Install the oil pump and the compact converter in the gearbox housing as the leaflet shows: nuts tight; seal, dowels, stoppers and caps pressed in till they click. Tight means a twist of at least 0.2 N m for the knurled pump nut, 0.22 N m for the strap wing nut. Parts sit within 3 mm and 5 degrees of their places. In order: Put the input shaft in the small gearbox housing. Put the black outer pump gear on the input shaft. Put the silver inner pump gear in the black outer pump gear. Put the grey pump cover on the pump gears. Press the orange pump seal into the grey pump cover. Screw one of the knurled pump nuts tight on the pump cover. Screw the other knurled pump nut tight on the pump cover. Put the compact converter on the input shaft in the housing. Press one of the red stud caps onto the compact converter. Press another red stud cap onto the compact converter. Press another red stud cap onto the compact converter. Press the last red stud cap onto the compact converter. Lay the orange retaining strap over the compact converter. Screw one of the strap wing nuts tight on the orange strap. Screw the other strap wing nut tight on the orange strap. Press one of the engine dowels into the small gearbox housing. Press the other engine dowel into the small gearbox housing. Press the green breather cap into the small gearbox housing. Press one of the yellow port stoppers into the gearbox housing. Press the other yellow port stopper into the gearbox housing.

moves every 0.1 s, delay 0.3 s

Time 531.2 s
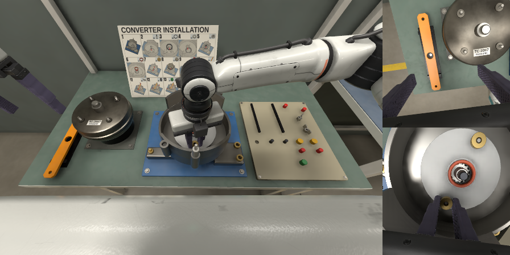C556 R502609307500600500598500520024e577529307 L390576319500600500600500499128e364533252 E500557

R499501500500510500500
hold
hold
R500500500500500500500
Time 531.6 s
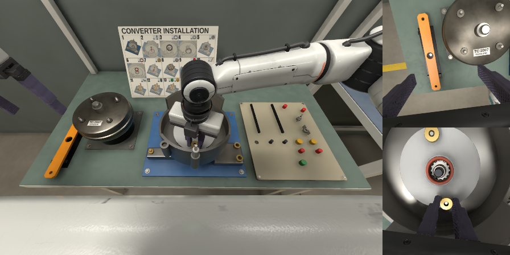C556 R502610306500600500594500465024e577531307 L390577319500600500600500499128e364533252 E500557

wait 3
R500500500500500500510
R500500500500500500503
R499500497500499500500
R498501490500498500500
R499501490
R507501511500498500500
R510501523499497500500
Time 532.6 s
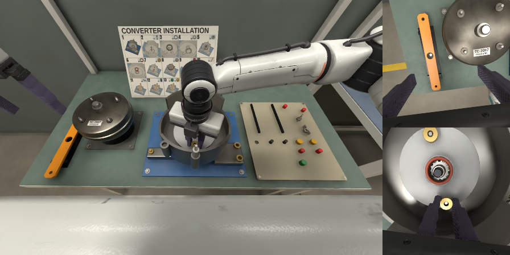C556 R502610306500600500593500464024e577531307 L390577319500600500600500499128e364533252 E500557

R503501518
R494500503500498500500
R488499483
R489499473501498500500
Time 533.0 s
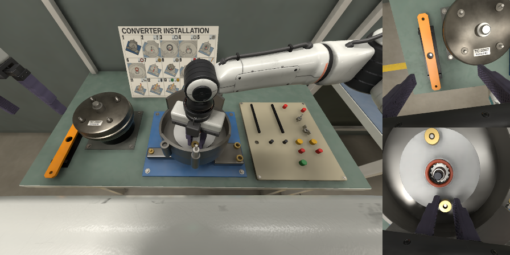C556 R504610309499600500595500468028e578532306 L391577319500600500600500499128e364533252 E500557

R497499481501497501500
R506499499500498501500
R511500519499498500500
R509500527500498500500e507496499
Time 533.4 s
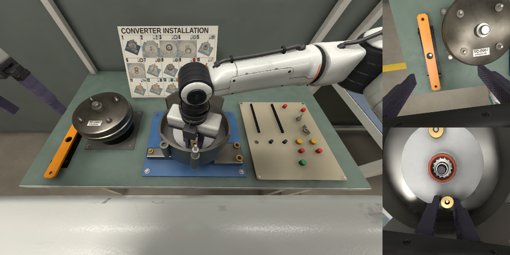C556 R501610304501600500596499471028e575532307 L390577319500600500600500499128e364533252 E500557

R501500519500498500500
R494500502
R490500481500498499500
R491500472500498500500
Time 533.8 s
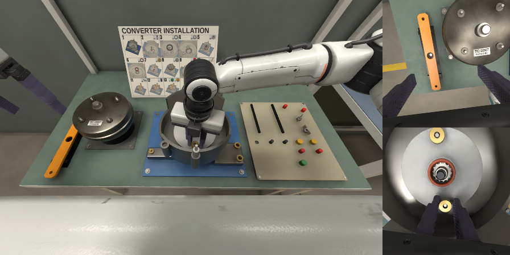C556 R504610309499600500597501474028e578531306 L391577319500600500600500499128e364533252 E500557

R498500481500498501500
R506500498500498501500
R510501519500498501500
R507501528500498500500
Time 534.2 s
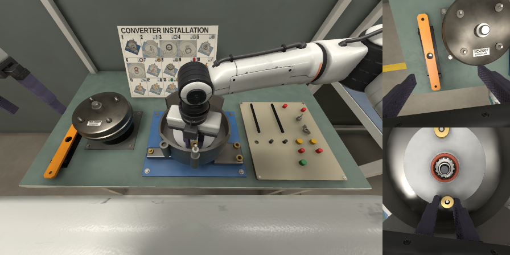C556 R501610304501600500597499477028e575531307 L390577319500600500600500499128e364533252 E500557

R500500519500498499500
R493500501500498499500
R491500481500498499500
R493500471500498500500e494496502
